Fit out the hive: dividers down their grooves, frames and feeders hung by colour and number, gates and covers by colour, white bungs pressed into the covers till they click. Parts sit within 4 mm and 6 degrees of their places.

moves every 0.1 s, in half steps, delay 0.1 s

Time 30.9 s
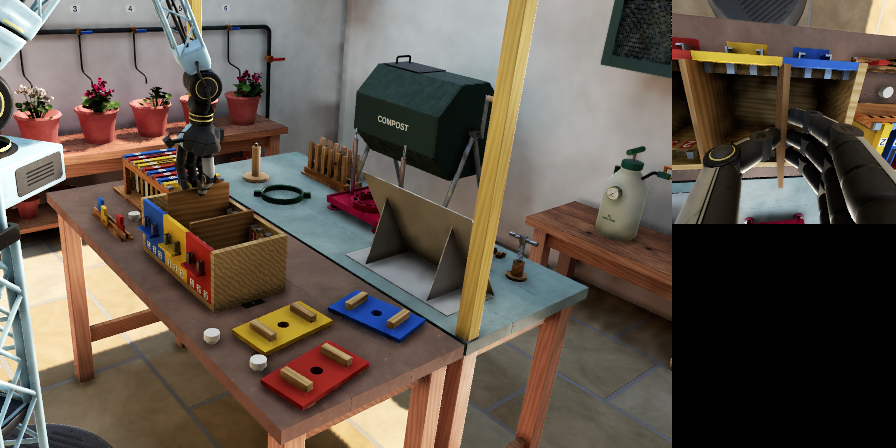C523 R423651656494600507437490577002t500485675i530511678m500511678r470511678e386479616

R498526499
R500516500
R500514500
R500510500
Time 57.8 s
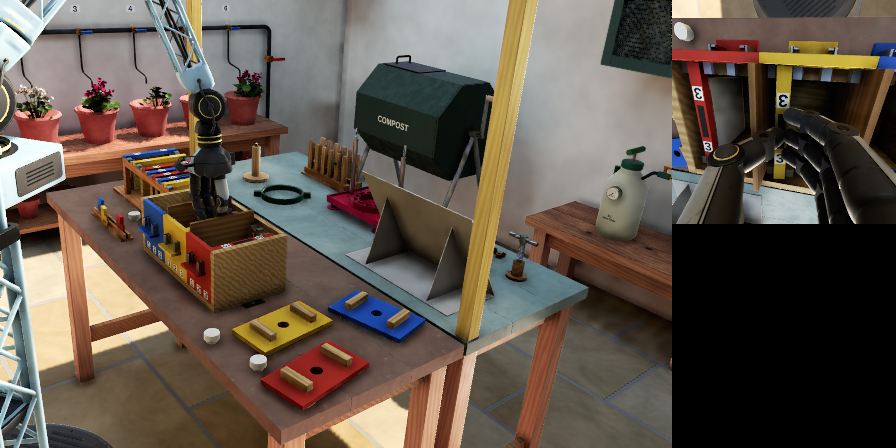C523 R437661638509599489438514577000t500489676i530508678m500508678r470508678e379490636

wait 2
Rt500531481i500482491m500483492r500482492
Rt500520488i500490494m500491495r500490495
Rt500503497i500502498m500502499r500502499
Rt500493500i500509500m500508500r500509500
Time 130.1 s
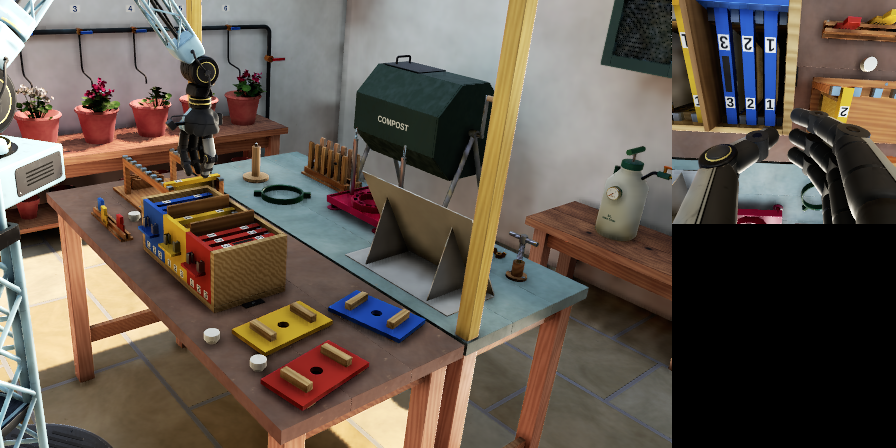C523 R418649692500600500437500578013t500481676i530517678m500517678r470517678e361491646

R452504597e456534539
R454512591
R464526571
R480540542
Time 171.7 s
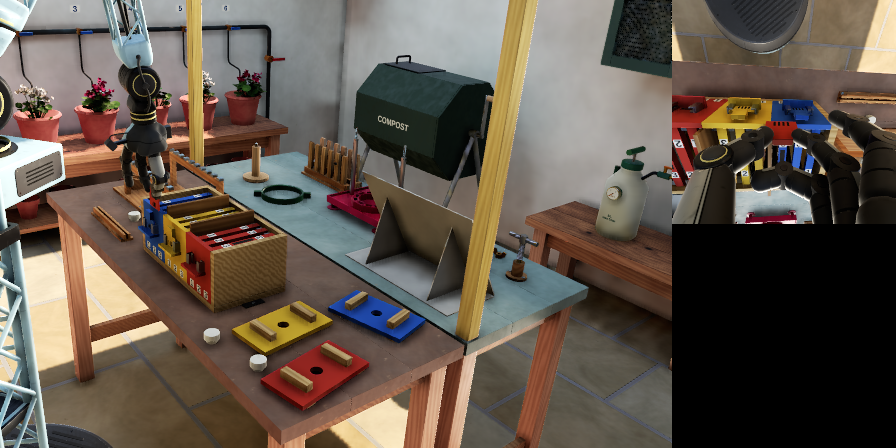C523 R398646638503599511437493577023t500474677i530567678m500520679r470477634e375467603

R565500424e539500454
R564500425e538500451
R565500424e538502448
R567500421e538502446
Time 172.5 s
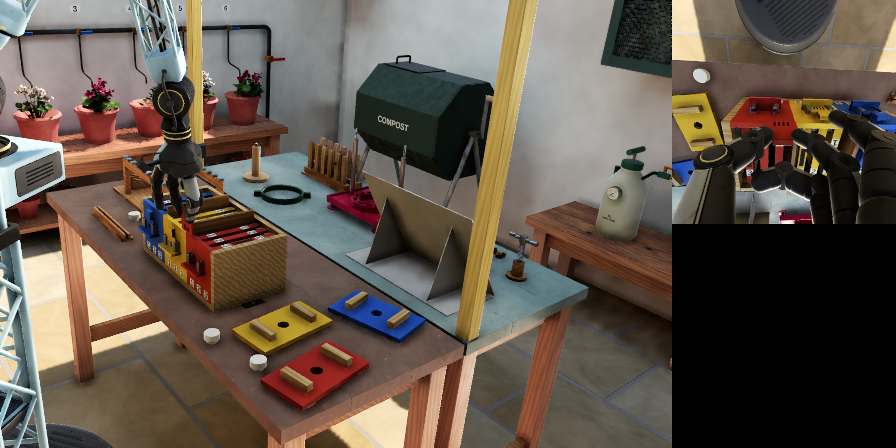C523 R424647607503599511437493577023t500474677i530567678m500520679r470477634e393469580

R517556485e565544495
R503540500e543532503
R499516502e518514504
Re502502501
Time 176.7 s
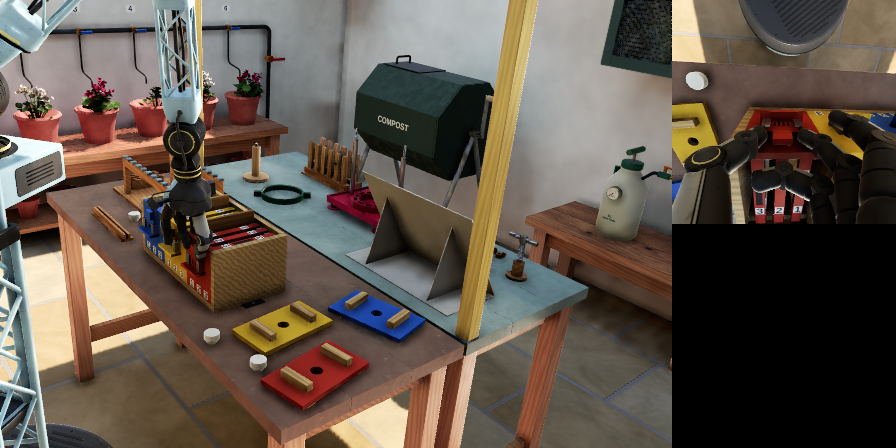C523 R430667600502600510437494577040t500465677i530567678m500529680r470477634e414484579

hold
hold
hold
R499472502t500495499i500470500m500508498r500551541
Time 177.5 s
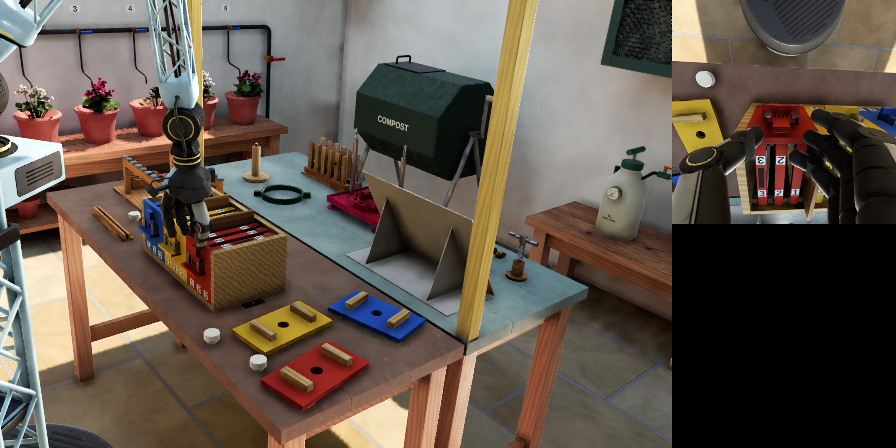C523 R430656600502600510438494578056t500459676i530543678m500539678r470524674e404476578

R583472466496560502500t500488500i500511500m500512500r500521502
R601494455496572502500t500489500i500511500m500512500r500515500
R607498451495576503500t500488500i500511500m500512500r500513500
R607500451495578503500t500488500i500511500m500511500r500512500e529534551
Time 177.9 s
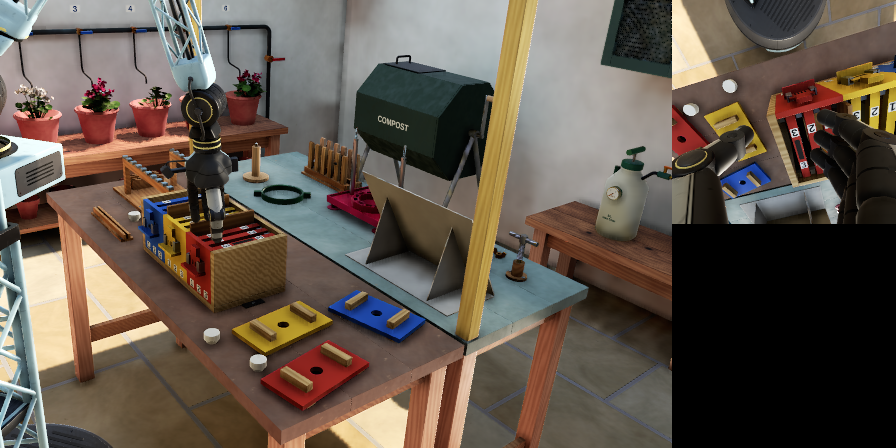C523 R442648594504600507465495594082t500447676i530552678m500551678r470551678e399473581

R608500453495578503500t500488500i500512500m500511500r500512500e535540553
R609502451496578505500t500488500i500512500m500511500r500511500e540546549
R607504451498578503500t500487500i500512500m500512500r500511500
R601520455498574503500t500486500i500511500m500512500r500511500
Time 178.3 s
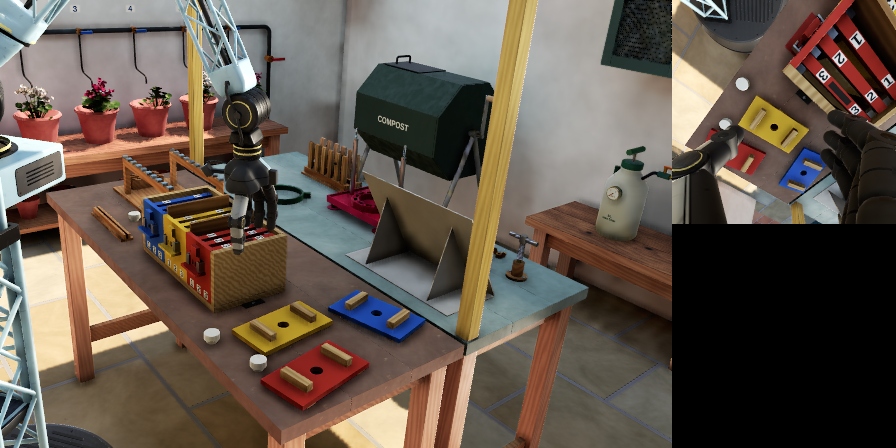C523 R467648582502600502528498596113t500431676i530568679m500567678r470567678e406480591

R590542459498564503500t500488500i500511500m500511500r500512500
R561576471499544502500t500490500i500511499m500511499r500511499
R531602483498522499500t500492500i500509499m500509499r500509499
R509614495500508497500t500494500m500505500r500505500
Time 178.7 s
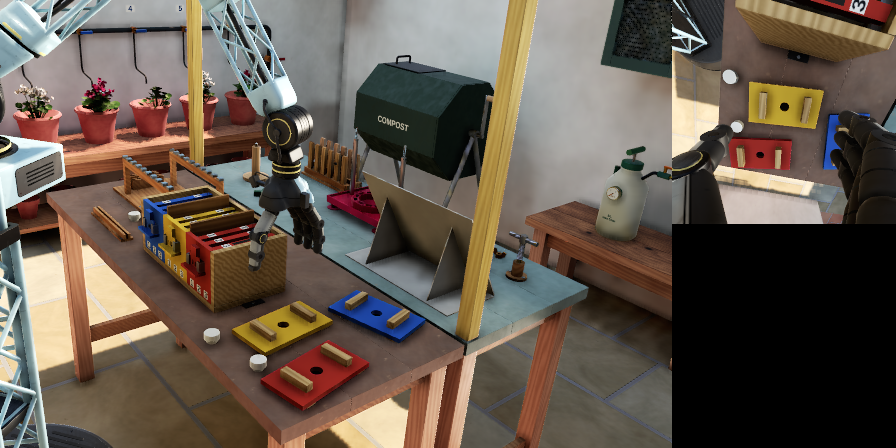C523 R485656574499600500567500574142t500417676i530582679m500582678r470582678e420495596

R500614500e560574491
R497598500
R494574501
R497538500
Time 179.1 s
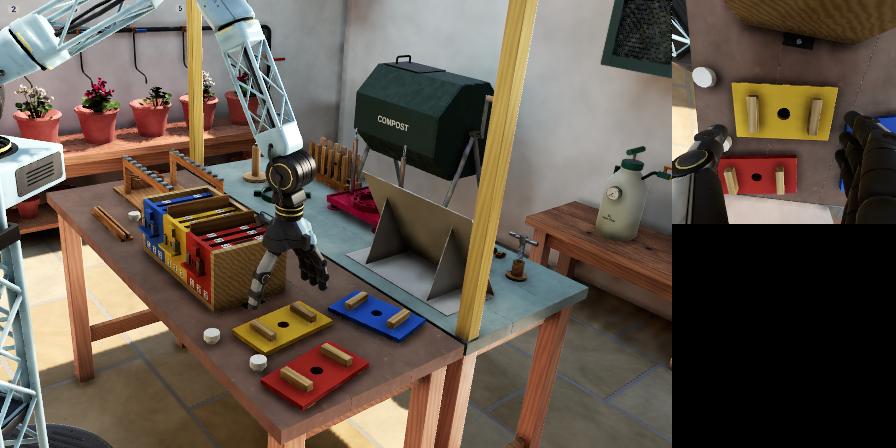C523 R487678573500600500570501571152t500411676i530587678m500587678r470587678e432511595

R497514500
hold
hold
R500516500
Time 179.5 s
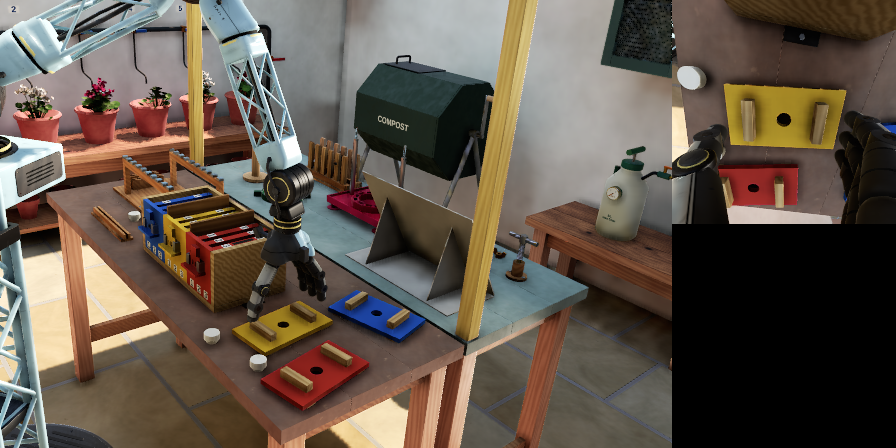C523 R487684573500600500570500571152t500411676i530587678m500587678r470587678e435514594

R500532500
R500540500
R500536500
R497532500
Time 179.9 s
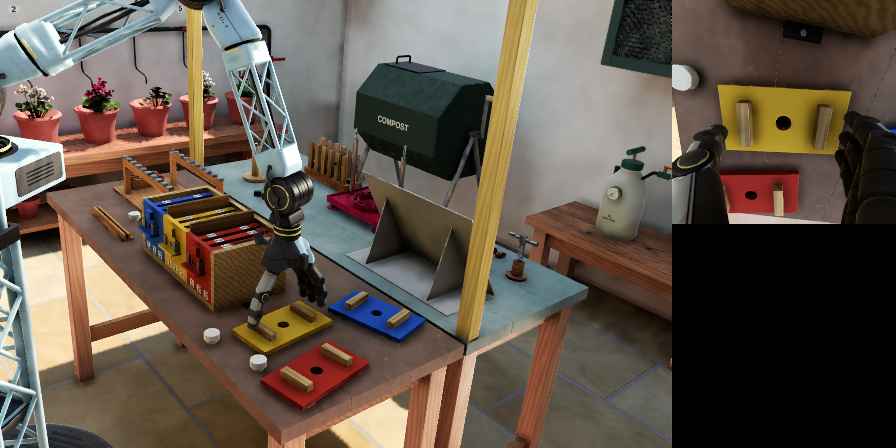C523 R487688573500600500570500572152t500411676i530587678m500587678r470587678e437518593

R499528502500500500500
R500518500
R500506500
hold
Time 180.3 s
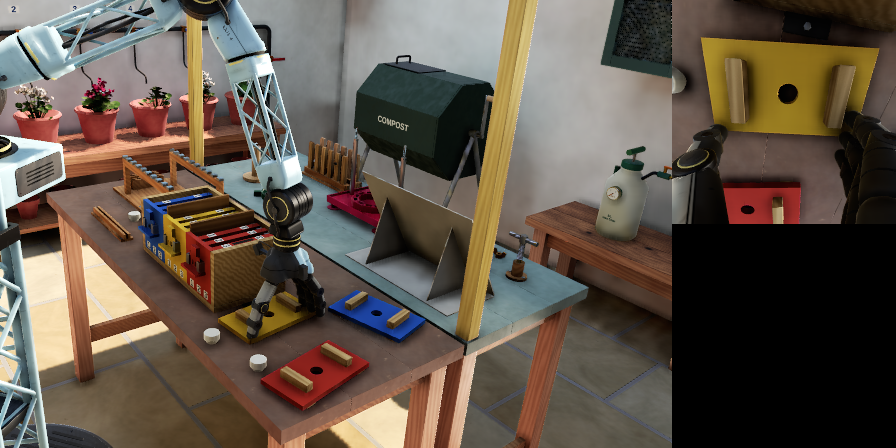C523 R487695573500600500570500572152t500411676i530587678m500587678r470587678e440522592

hold
R500476500
R498452503502500501500
R484440518505500504500e470454512
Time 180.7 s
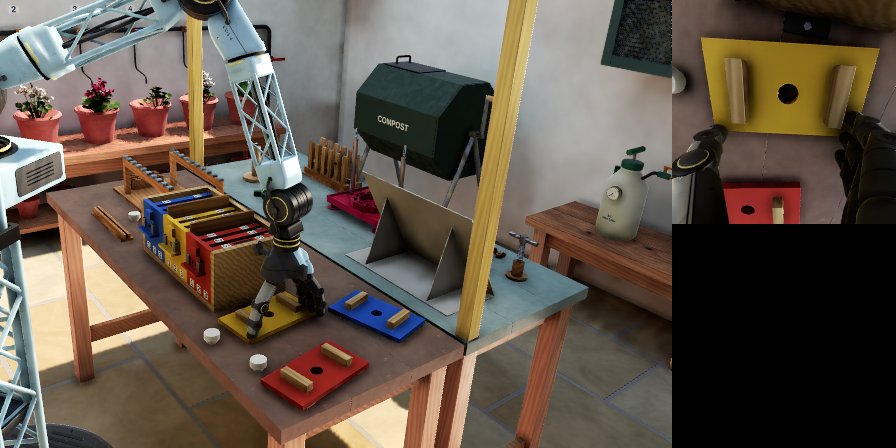C523 R487694573500600500570500572152t500411676i530587678m500587678r470587678e439521592

R466450534507500508500e470458515
R460470545509500512500e480472510
R465488538510502510500e490486503
R477500523e498498503
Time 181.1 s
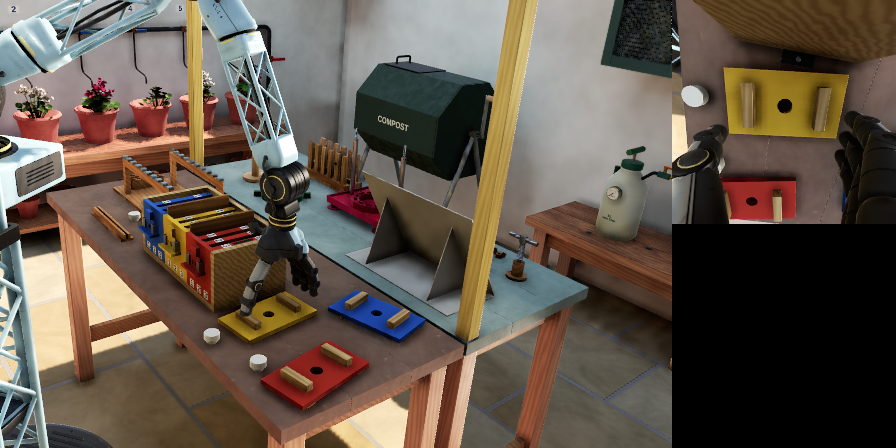C523 R482684578497600504570500572152t500411676i530587678m500587678r470587678e434512594

Re501500498
hold
hold
hold
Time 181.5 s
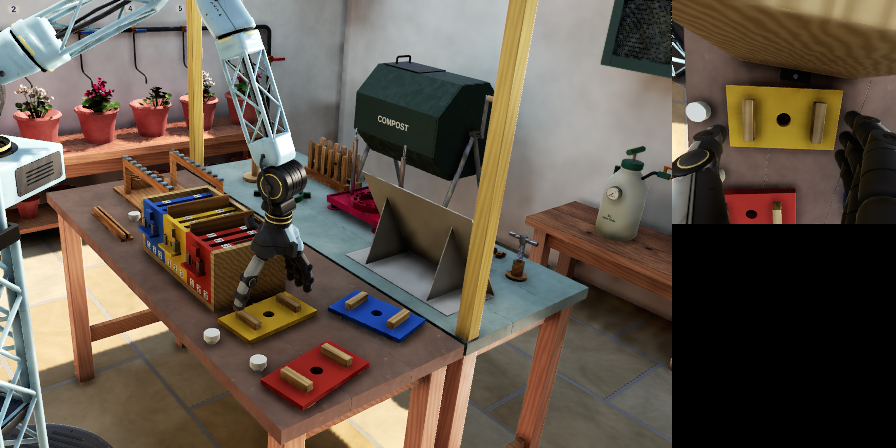C523 R478683583494600507571500571152t500411676i530587678m500587678r470587678e433512594

hold
R500516500
R500534500499498502500
R500542500
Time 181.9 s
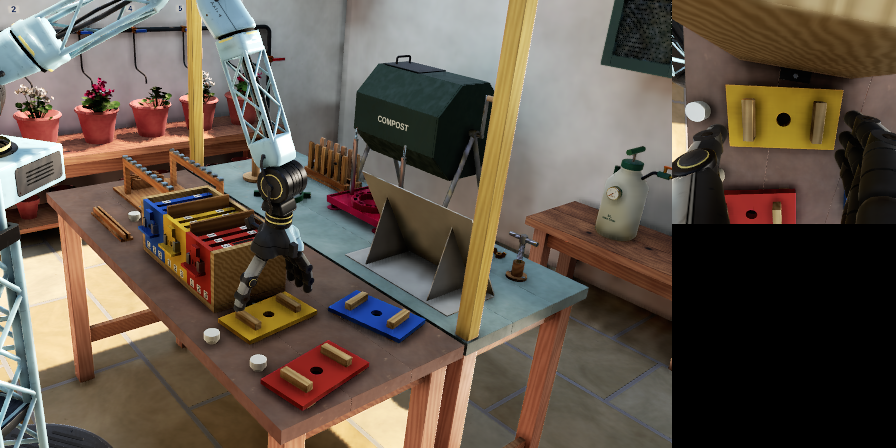C523 R478684583494600507571499571152t500411676i530587678m500587678r470587678e434512594

R500538500500500500500
R498532499
R499528502
R500518503
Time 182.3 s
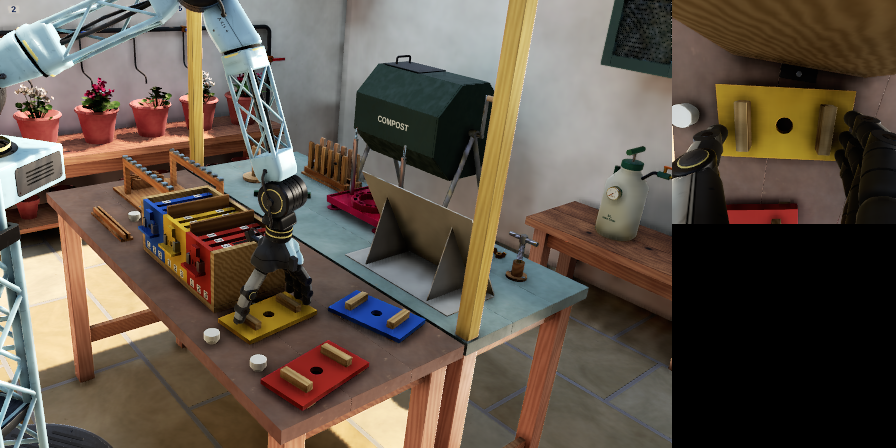C523 R478692582493600507570500571152t500411676i530587678m500587678r470587678e438519593

hold
R498500499
hold
Rt500501500i500497501m500499500r500498500
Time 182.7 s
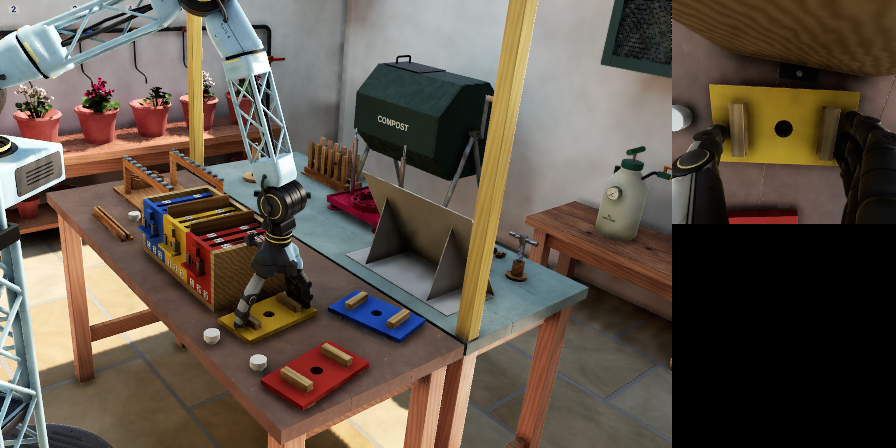C523 R478694583493600507570500571152t500411676i530587678m500587678r470588678e439520592

Rt500504500i500494501m500495500r500495500
Ri500494500r500495500
Rt500504499m500496499r500494500
Rt500503499i500496499m500496499r500494500
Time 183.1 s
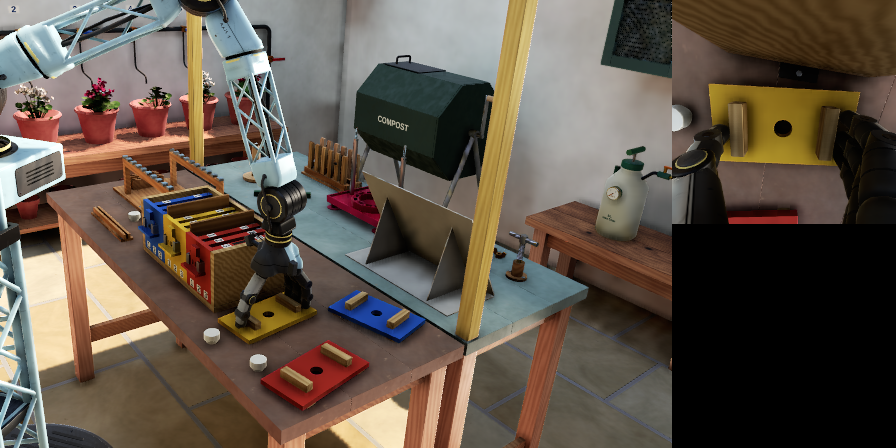C523 R478694583493600507570500571144t500414676i530581678m500582678r470584678e439520592

Rt500503500i500495500m500496500r500494501
Rt500498500i500495500m500494500r500493501
Ri500499500m500494500r500493501
Rm500495500
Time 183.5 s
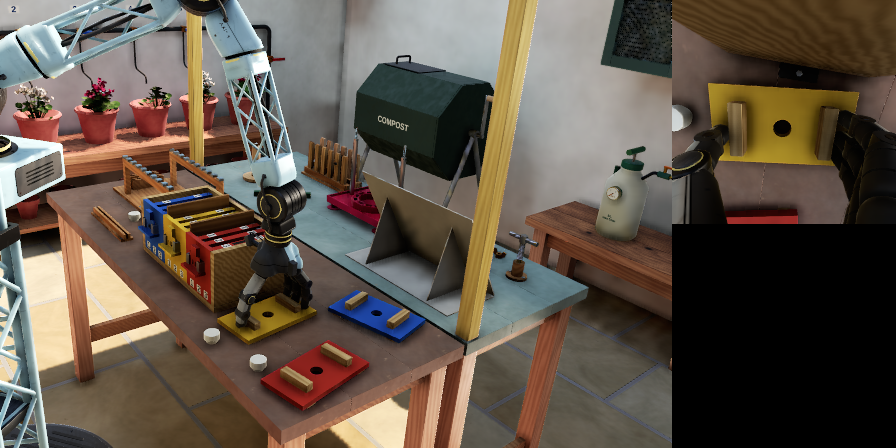C523 R478694583493600507570500571139t500414676i530577678m500576678r470580677e439520592

Rm500501500r500493500
hold
Rr500493500
Rr500493501
Rr500492501
Rt500515503i500494501m500493501r500492502
Rt500528504i500487502m500487502r500486502
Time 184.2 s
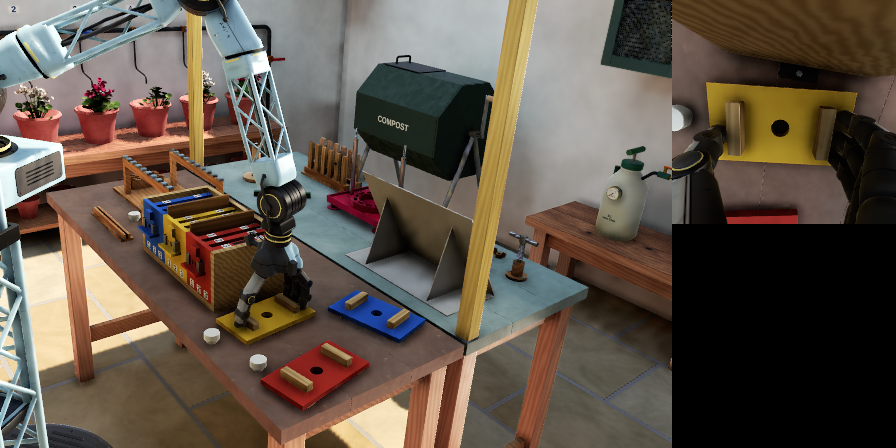C523 R478694583494600507570500571141t500412675i530577678m500576678r470573677e439520592

R500500500t500538504i500482502m500482502r500481502
R500494500r500479502
R500486500t500535503i500481502m500481502r500477502
R500462500
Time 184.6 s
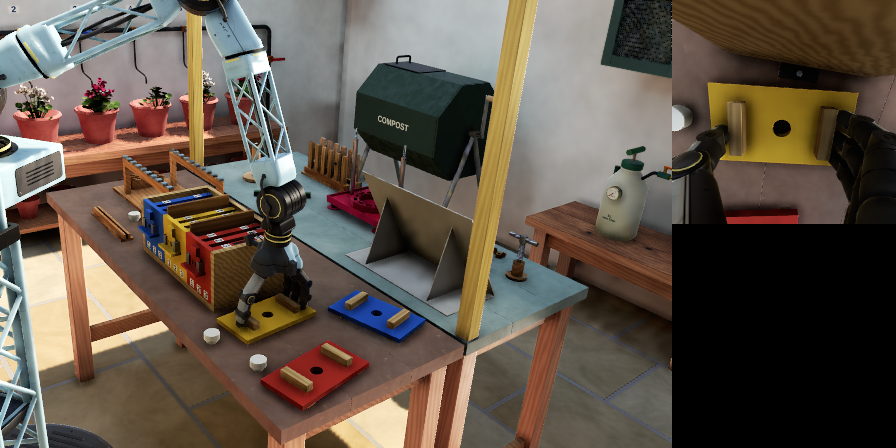C523 R478694583494600507570499571134t500417676i530575678m500574678r470574677e439520592

R500438500
R502410501
R500392500e444426517
R500380500e436422516
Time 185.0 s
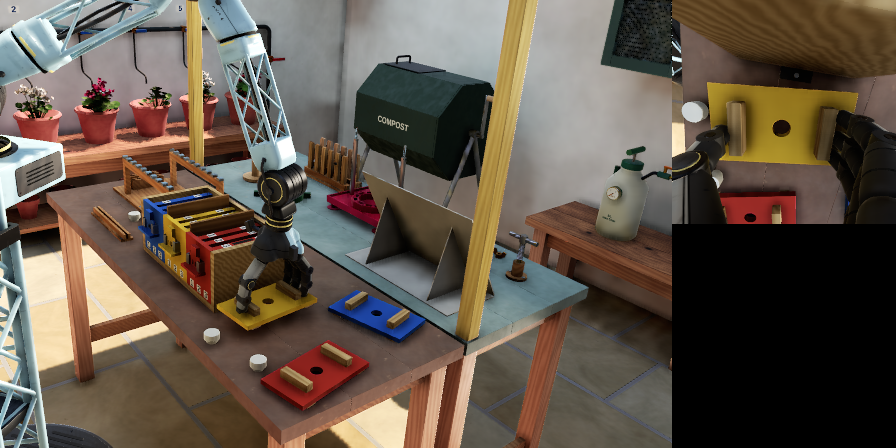C523 R478682583493600507570500571134t500417675i530575678m500574678r470574677e433511593

R500378500e435424512
R500380500e434428509
R497384508
R478400531500502503500
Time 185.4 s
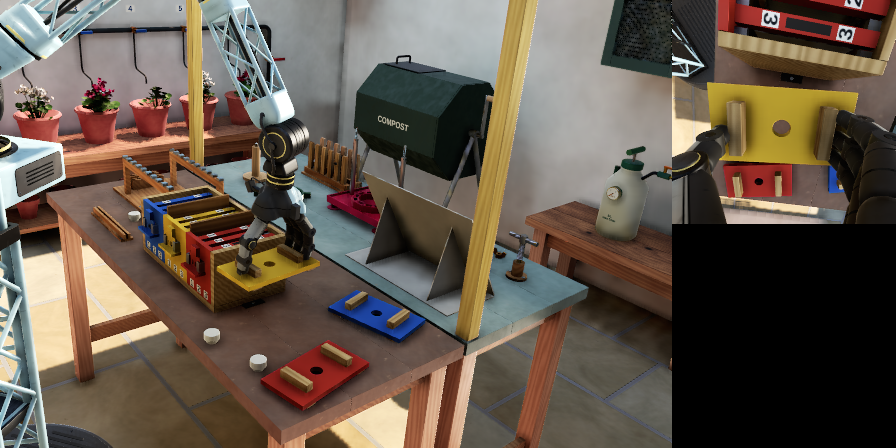C523 R478658582494600507570499571134t500417675i530575678m500574678r470574677e419494595

R458422554502502504500
R441458576502504504500
R431484588502504504500
R428498596503504505500
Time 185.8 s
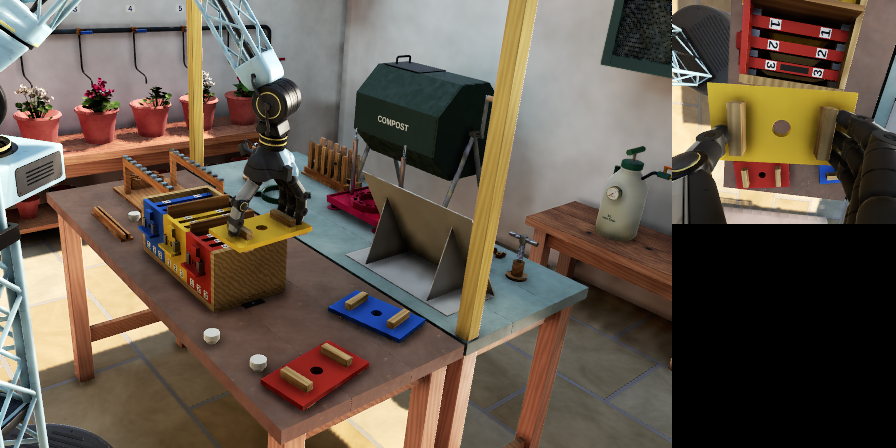C523 R471641592492599508572500570134t500417675i530575678m500574678r470574677e405483599

R428500596503504505500
R427500593505506504500
R426498594505506504500e454486533
R426498592505506504500
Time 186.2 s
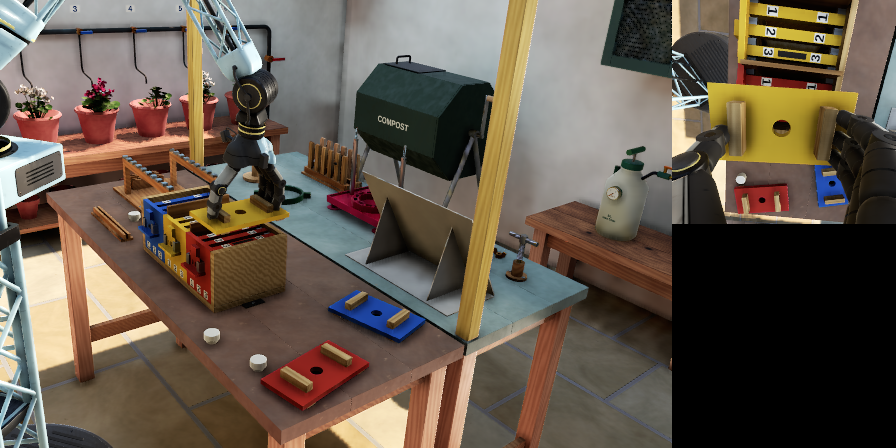C523 R456641612490599511574500567134t500417675i530575678m500574678r470574677e396479605

R427498593505504504500
R430500590505504504500
R433506585505504504500
R451522563503504502500
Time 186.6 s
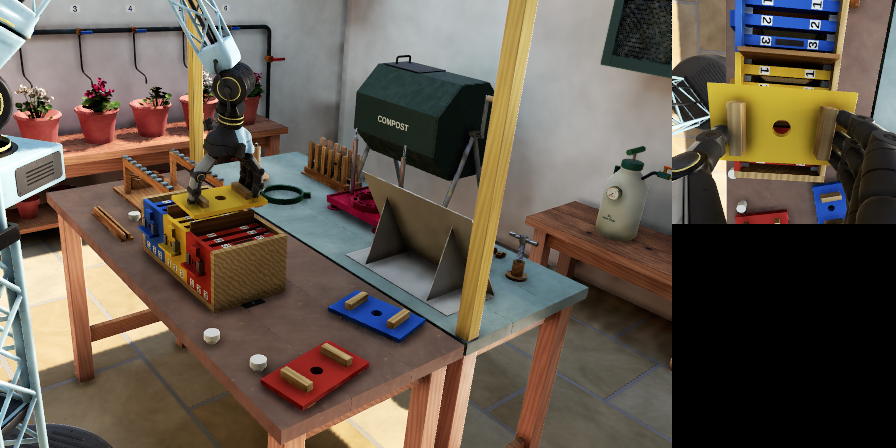C523 R441641632488598514577500564134t500417675i530575678m500574678r470574677e387477612

R469534539
R488528516
R496510505502500501500
hold
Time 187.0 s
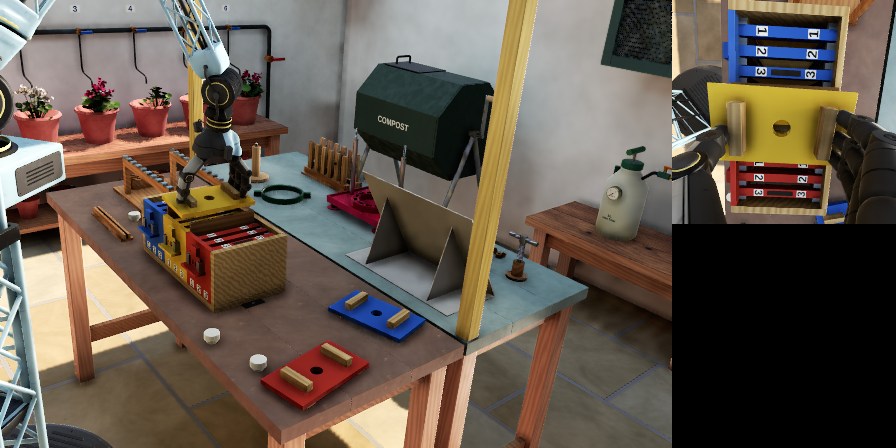C523 R434647642488598515578500563134t500417675i530575678m500574678r470574677e387479616

hold
hold
R502504501
R503506502500498500500
